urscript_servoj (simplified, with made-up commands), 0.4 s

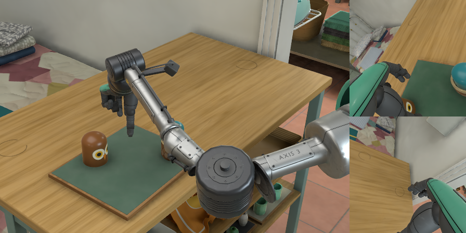R joints 115 9 -70 65 -114 96 -129, 594 16 355, 0 0 -100, 100 0 0, 96, tips 15 -12 123, 21 106 124, 4 106 125, -13 107 122, -28 104 102. L joints 14 75 10 89 84 -71 -15, 498 519 120, 0 -1 -100, -98 19 0, 75, tips 15 -2 124, 24 -92 125, 6 -92 125, -10 -40 66, -22 -39 59. Torso joints 240. Camera -470 880 753, 77 -39 -52, -44 -90 3
right: servoj([2.0112, 0.1563, -1.2291, 1.1344, -1.9929, 1.6769, -2.2436])
right: rq_move(0)
right: set_thumb([0.015, -0.012, 0.123])
right: set_index([0.021, 0.106, 0.124])
right: set_middle([0.004, 0.106, 0.125])
right: set_ring([-0.013, 0.107, 0.122])
right: set_little([-0.028, 0.104, 0.102])
left: servoj([0.2516, 1.3100, 0.1737, 1.5476, 1.4679, -1.2326, -0.2686])
left: rq_move(56)
left: set_thumb([0.015, -0.002, 0.124])
left: set_index([0.024, -0.092, 0.125])
left: set_middle([0.006, -0.092, 0.125])
left: set_ring([-0.010, -0.040, 0.066])
left: set_little([-0.022, -0.039, 0.059])
set_torso([0.240])

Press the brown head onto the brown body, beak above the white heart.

right: servoj([2.0113, 0.1579, -1.2286, 1.1366, -1.9922, 1.6779, -2.2432])
left: servoj([0.7630, 1.2106, -0.1746, 1.1429, 1.4568, -1.3395, -0.5992])
left: set_middle([0.006, -0.093, 0.125])
left: set_little([-0.021, -0.039, 0.059])
